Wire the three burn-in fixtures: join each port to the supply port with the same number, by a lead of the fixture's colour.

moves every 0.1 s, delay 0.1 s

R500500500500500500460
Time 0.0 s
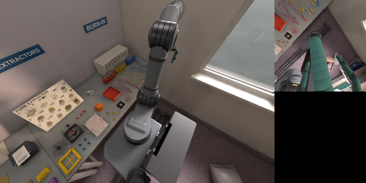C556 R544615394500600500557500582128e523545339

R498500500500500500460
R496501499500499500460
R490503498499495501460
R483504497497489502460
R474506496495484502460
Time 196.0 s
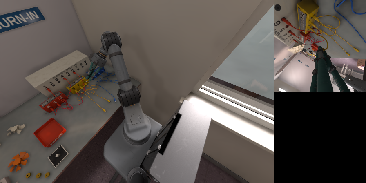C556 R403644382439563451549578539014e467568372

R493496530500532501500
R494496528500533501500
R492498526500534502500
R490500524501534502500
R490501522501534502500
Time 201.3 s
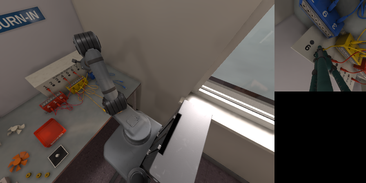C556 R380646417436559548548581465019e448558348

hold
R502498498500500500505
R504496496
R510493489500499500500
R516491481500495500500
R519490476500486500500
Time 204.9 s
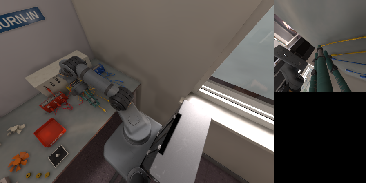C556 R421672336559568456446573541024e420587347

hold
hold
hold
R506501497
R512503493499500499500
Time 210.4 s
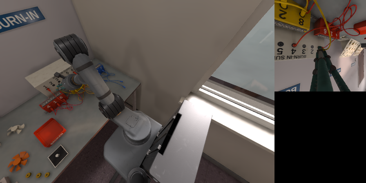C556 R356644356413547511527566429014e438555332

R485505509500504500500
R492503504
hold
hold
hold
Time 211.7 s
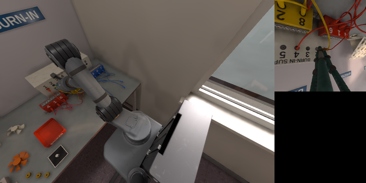C556 R350646360414547520519565427014e432557330

R495500504499500498500
R493499505
R493500505
R493500504500501499500
R494500504
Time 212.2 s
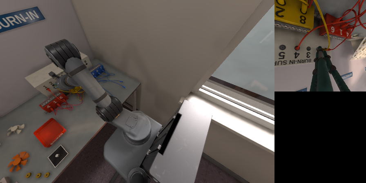C556 R347646362415549519520564426014e431558330

R494500504500500500500
R494500504
R494500505
R493500505
R492500506
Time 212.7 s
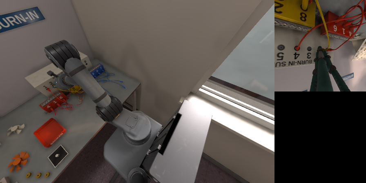C556 R344646363416550519521564426014e430559331

R490500507
R490500508
R491499507
R492499506
R495499504
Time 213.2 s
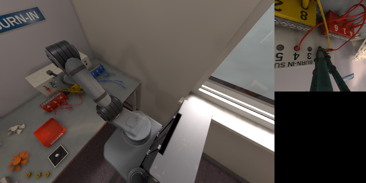C556 R342647365416551518522563426014e429559332

R499499502
R501499500
hold
hold
R502499500
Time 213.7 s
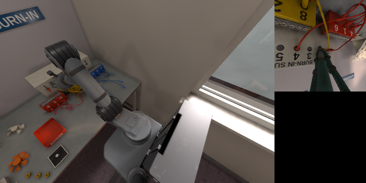C556 R343647364416550519521564426014e430559331

R502499500500500500510
R502499500500500500505
hold
hold
hold
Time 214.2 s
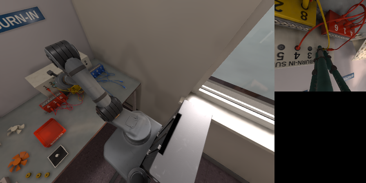C556 R344646364415550520521564426019e430559331

hold
hold
R501499499500500500505
R505497497
R514493494500499500500
R523490493500496500500
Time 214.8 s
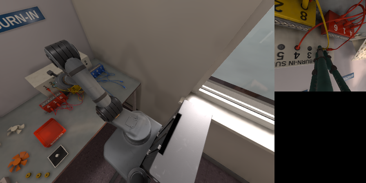C556 R345646363416550520521564426019e431558330

R530490493501487498500
R533492494502478496500
R535494495503472495500
R536495495503469494500
R537496495503468494500
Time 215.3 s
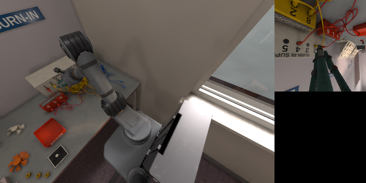C556 R360641360416554497543565438024e446553337

R537498496504469494500
R538500496504469494500
R538500495505469495500
R538500496506469495500
R537501496506469496500
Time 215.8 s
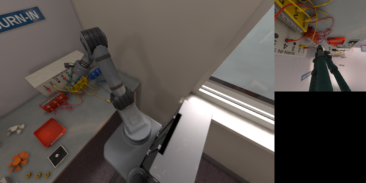C556 R380639357435564458575562479024e456555351

R537502496506469497500
R536503496506469498500
R535503496506469500500
R534504496505469501500
R533506497505468502500
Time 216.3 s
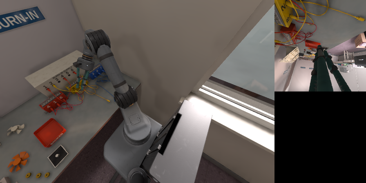C556 R400640355468573439575559531024e456561358

R532507497504467503500
R529508498503467504500
R527509499502467506500
R523511499500466506500
R520512499498466506500
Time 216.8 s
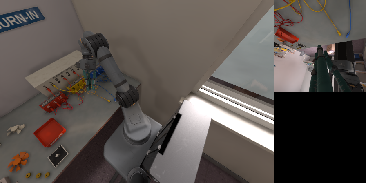C556 R417644354501576435538559571024e452566360

R516514500496466506500
R513515501494466505500
R508517502493465505500
R505519502493465504500
R502520502493466503500
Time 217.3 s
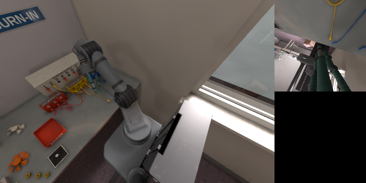C556 R425651355533573440482567572024e441576361

R500520502492466502500
R498523502493468502500
R496525502495472502500
R497526502497481501500
R497525501499491501500
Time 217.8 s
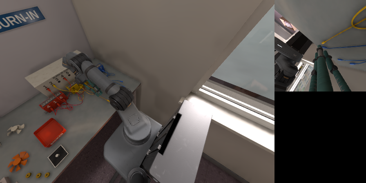C556 R425664356562568460444573538024e424589354

R498518501
R499509501
hold
R500501500500500500500
hold
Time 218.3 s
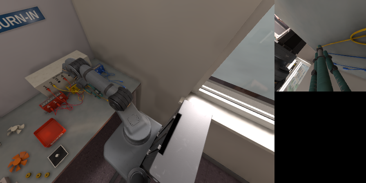C556 R424672356564568465440573533024e421594353

hold
hold
hold
R506501498
R514503495499500499500
R520505494498500497500
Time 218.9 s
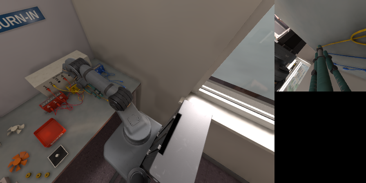C556 R425672355564568465440573533024e421594353

R521507494498500496500
R518508494497500495500
R515508495497500494500
R510508496497500495500
R506508498498500497500
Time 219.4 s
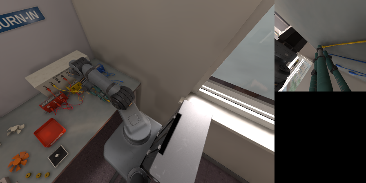C556 R435676352570561462447579529024e423595355

R503506499499500498500
R502505499500500499496
R500504499
R500502500500500500477e503505501
R500502501e503504501
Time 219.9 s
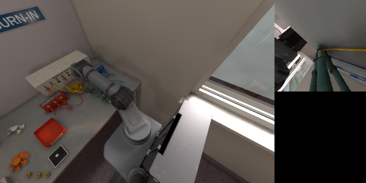C556 R437679351572557461450582528020e422599356

hold
hold
hold
hold
hold
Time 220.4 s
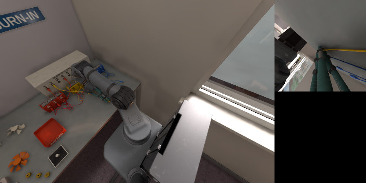C556 R437680352572557461450582528014e423600356

hold
hold
R500498501
R500494501
R498484501500502500500
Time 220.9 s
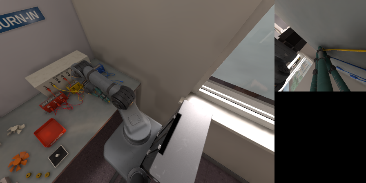C556 R437679352572557461450582528013e423600356

R495474502500504500500
R490469504501512500500
R486470506502521501500
R484473508503528501500
R482475509504531501500
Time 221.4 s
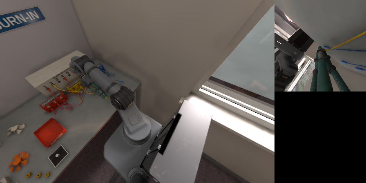C556 R433666354563560450454580538013e427593360

R480478510505532501500
R478480510505531501500
R477482510505531501500
R475483511506531500500
R475485512506531499500
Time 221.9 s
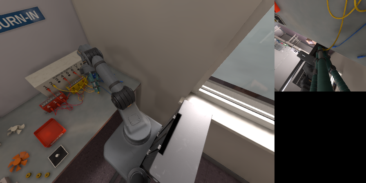C556 R421654359525566429484575565013e439586368

R474486512505531498500e521481502
R474488512504531498500
R473489513503532498500
R473491512502533498500
R474492511501533498500
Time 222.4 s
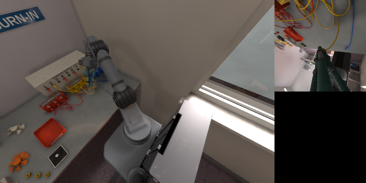C556 R407646366485572432528569567013e449576369

R475493512499533499500
R475494512498533500500
R476496512498534501500
R477497511497534501500
R479498510497534503500
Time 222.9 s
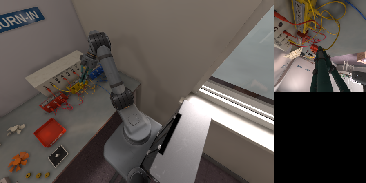C556 R393643372449571451563570534013e456563362

R480499510497535504500
R482500509497536505500
R482501508498536505500
R483503508499535505500
R483504508499536505500
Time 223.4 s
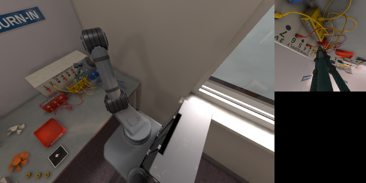C556 R382642378422563491563576484013e457554347

R483505508500535505500
R483506508501532503500
R482507510501521501500
R481507512501511499500
R486505511
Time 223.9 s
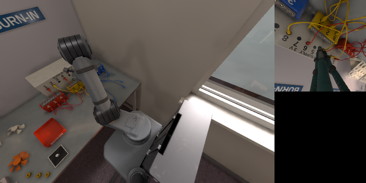C556 R373644383426556536538580453013e444553330

R492502505500501500500
R496500500
hold
hold
hold
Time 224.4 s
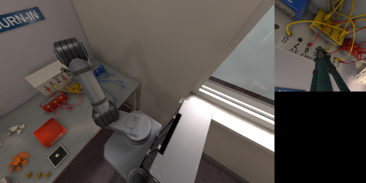C556 R368646386428557539536580451013e441555329

hold
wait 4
R498500501
R496500502
R494500504499501499500
R493500505499502498500
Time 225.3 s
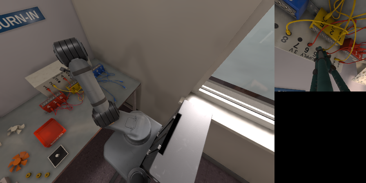C556 R367646387428557539536579451013e440555330

R493501504
R493501504
R493500504
R494500504
R495499504
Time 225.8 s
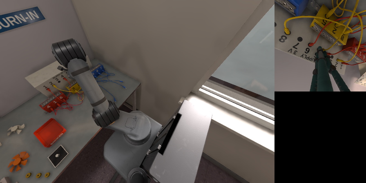C556 R363646389429559540537578450013e438557330

R494499504
R493500505
R491500506
R490500507
R491500507
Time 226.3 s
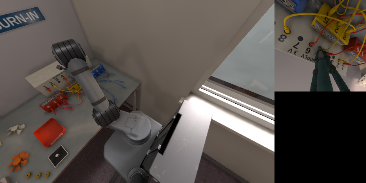C556 R361646391430559539538578450013e436557332

R491499507
R491499506
R494499504
R498499501
R500499500
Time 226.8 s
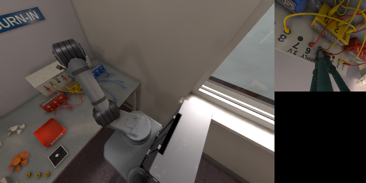C556 R361646391430560539538578450013e436557332

R501499499
hold
hold
R501499499500500500510
R501499499500500500506
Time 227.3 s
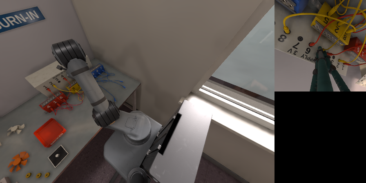C556 R362646390429559540537578450013e437557331

hold
hold
hold
hold
hold
R501499499500500500505
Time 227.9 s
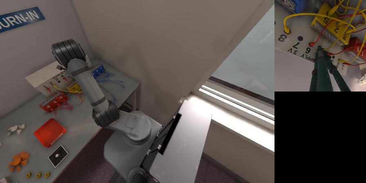C556 R362646390429559540537578450019e437557331

R503497497
R508494492500499500500
R512492487500497500500
R514491483499491498500
R514492482498484496500
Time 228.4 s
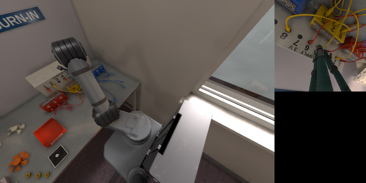C556 R366643386428559537539578452024e440554328

R513495484497479493500
R512496485497476491500
R512497487497475490500
R513497486497475489500
R513498487498476488500
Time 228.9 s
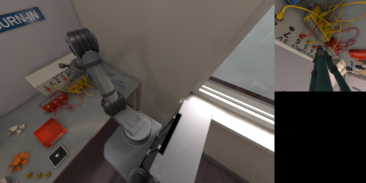C556 R372640377429571505567569471024e451550336

R513499487499476488500
R514500488500476488500
R514500489502476488500
R514500489503476488500
R515500489503476488500
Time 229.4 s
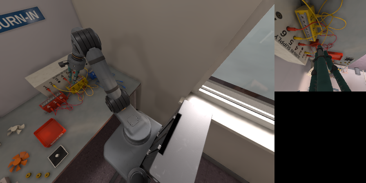C556 R380639370452585478586551507024e451553343

R515500490504477489500
R516501491505477490500
R517501492506476491500
R518501493506476492500
R519502495506476493500
